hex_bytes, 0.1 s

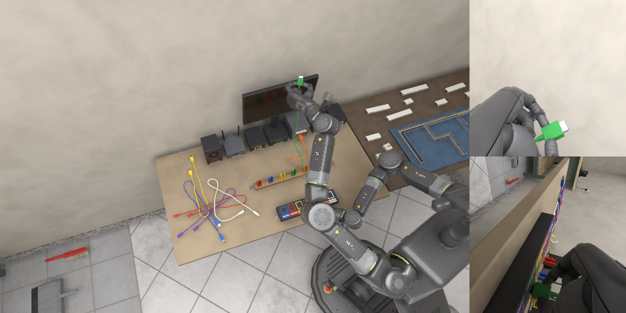R 301 1408 516, -31 48 82, -94 -6 -33, 5, tips 13 34 123, 15 63 125, 7 45 63, -10 43 56, -22 42 51. L 212 900 805, 18 18 97, 98 0 -18, 8, tips 18 -30 107, 18 -61 109, 7 -45 63, -10 -43 56, -22 -42 51. Base. Camera 1461, -3 88 48, 100 4 0

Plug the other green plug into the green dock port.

8097F77F2800800800FFF8197F080380E7FE801800800800800800800800800800800800800800800800FFF800800800800800800800800800800800800800800800800800800
